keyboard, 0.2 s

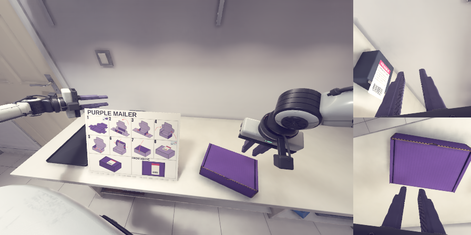R 268 366 271, 17 93 33, -89 0 45, 24. L -391 331 573, 68 28 68, 20 -96 20, 30. Base. Head 26 38. Camera 556, 0 62 79, 100 0 0

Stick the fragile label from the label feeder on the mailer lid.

L> d10 f52 s16 k2 j2
